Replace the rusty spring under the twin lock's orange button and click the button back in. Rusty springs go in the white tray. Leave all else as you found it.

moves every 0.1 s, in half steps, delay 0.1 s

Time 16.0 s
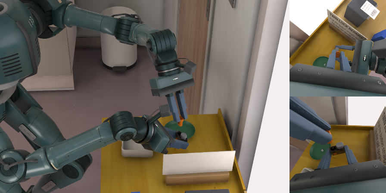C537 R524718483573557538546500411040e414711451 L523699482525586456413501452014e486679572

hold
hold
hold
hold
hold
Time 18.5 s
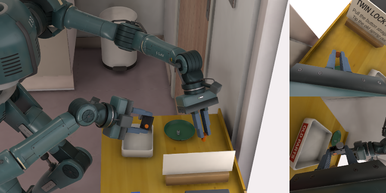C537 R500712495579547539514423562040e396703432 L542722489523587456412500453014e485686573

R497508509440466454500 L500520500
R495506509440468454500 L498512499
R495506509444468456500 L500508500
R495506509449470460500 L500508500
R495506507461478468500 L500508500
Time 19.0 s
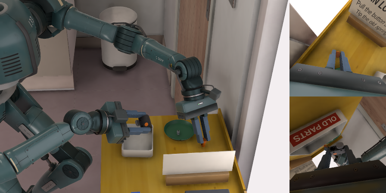C537 R499713497584534542470465589040e393701430 L542725489523587456412500453014e485687573

R496504505472486477500 L500510500500500500513
R499502502485492488500
R500502500 L500508500
hold
L500496500
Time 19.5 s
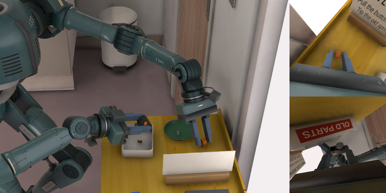C537 R498714498584530545457487589040e391700428 L542727489523587456412500453027e485688573

L500480500
L494462504
L475458521e509506538
L451464539
L435478553
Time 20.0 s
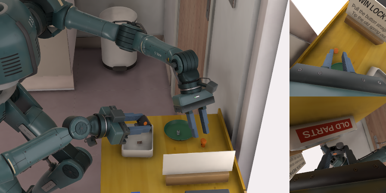C537 R498714498584530545457486589040e391700428 L538720491523587456412500453027e486687576

L430492555500500500494
L447510540
L467518524
L483516511
hold
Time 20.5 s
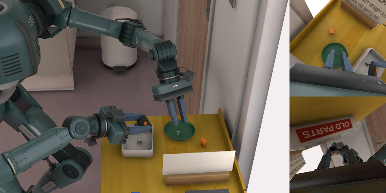C537 R498714498584530545457486589040e391700428 L524720502524586456412500453021e488694594

hold
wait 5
L501498498
hold
L500498500
hold
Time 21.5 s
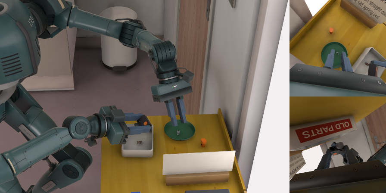C537 R498714498584530545457486589040e391700428 L524720502523587456412500453021e488694594

hold
R501498498510506508500 L499512497500500500497
R503498497522512517500 L498524495
R504496495536520529500 L498528495
R505494491547528539500 L499522497
R505494491554530544500 L500518500
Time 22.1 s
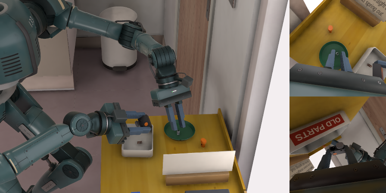C537 R499713497584536541477456587040e393702430 L524725501523587456412500453018e487697594

R505492491558532545500 L500516500500500500490
R503492491560534546500 L500510500
R503492491560536544500 L500504500
R503492493561538542500
R503492493561538542500
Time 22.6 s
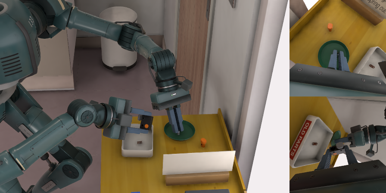C537 R500711495579548538523419554040e396705433 L524727501523586455412500453007e487697594

R503492493562540540500
R503494493561542538500
R511498489560544535500
R523502485560544533500 L500500500
R534508483560546533500 L500484500
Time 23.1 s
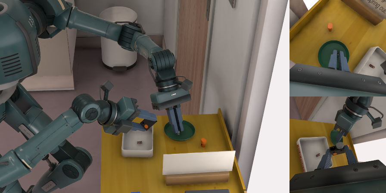C537 R502710492575554538562423488040e400708437 L524727501523586455412500453007e487697594

R542512479560548533500 L501464498
R549516478560548533500 L497438490
R555518478561548531500 L491422479
R558520477557546530500 L486428463
R556520476552542528500 L484444447502502501500
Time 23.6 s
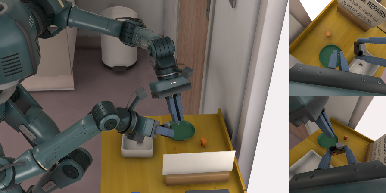C537 R515714487574557537560470426040e407713445 L523713498523586456412500453007e488691591

R546518481539534521500 L492468448
R533512487527524514500 L500486453500500500500
R517504494512512507500 L510500463
R505500498504504501500 L511506470
L508506484
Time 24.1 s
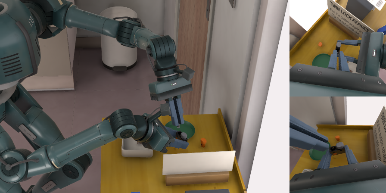C537 R524717483573558536544500410040e415712452 L522707485523587456411500454007e487684577

hold
hold
hold
L500508500
L503516499500502500500
L502518501
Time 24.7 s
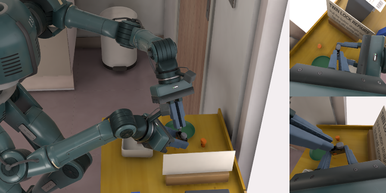C537 R524717483573558536543500410040e414712452 L523709484523587456411500454007e486685575

L500516500500502500507
L500508500500500500500
L500502500
hold
L500498500
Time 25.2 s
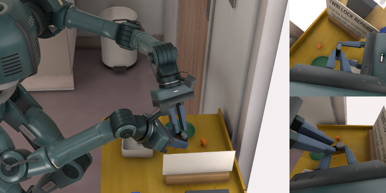C537 R524717483573558536544500410040e414712452 L523711484522587456411500455014e486686576

L499484504
L496470511500500500514
L497478531
L506496547
L540512530
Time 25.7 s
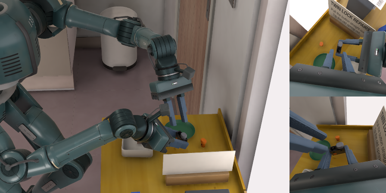C537 R524717483573558536544500410040e414712452 L523707489523587456411500454028e487684578

L572524501500498500500
L580534485
L574542485
L548542490
L521536495
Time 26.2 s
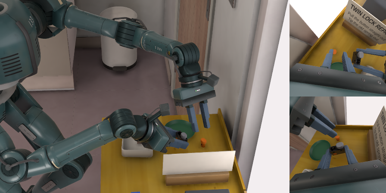C537 R524718483573558535543500410040e414712452 L540715489522587456411499454028e486683574

L505522498
hold
L500500500
hold
L500502500500500500497
L500512500
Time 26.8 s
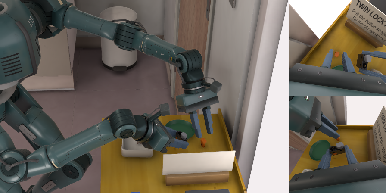C537 R524717483573558536544500410040e414712452 L542719489523587456411500454028e485684572

L500520500
L502522501
L502520501498498499500
L501516498
L500514500500500500500
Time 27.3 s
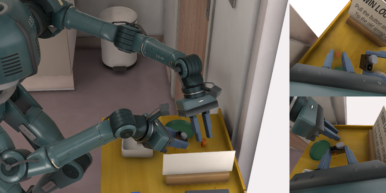C537 R524717483573558536544500410040e414712452 L542724489523587456412500453025e485687573

L498510499
hold
hold
L500498500500500500475
hold
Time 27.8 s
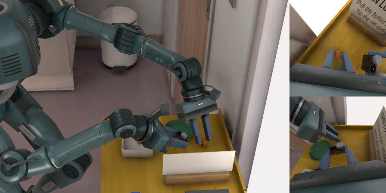C537 R524717483573558536544500410040e414712452 L542726489523587456412500453025e485688573

hold
hold
hold
hold
L500496500
L500480500
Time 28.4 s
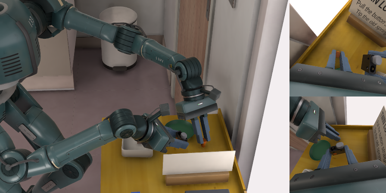C537 R524717483573558536543500410040e414712452 L542725489523587456412500453014e485688573

L497458501
L482434502
L463422501
L439432503e508496524
L422450503
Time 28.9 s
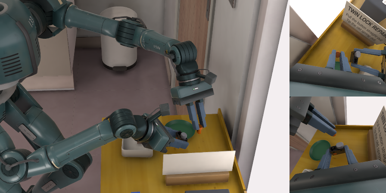C537 R524717483573558536544500410040e414712452 L536710489524586456412500453014e486683575

L427470494
L448482485502502501500
L476496474
L500506472
L507506481
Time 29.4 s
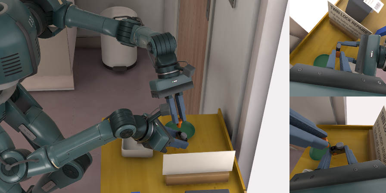C537 R524718483573558536543500410040e414712452 L523705484523587456411500454014e486683575

hold
hold
hold
L500508500499500502500
L499514497
L501518498
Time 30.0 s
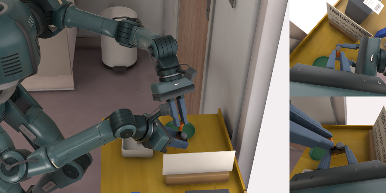C537 R524717483573558536544500410040e414712452 L523705484523587456411500454014e486683574

L500520500
L499520502
L500520500
L500520500
L500520500
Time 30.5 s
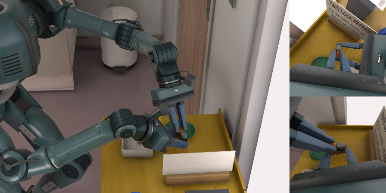C537 R524718483573558535544500410040e414712452 L523711483523587456411500454014e486686575

R500490500 L499524502
R499482502 L501526503
R501478503 L501526503
hold
hold
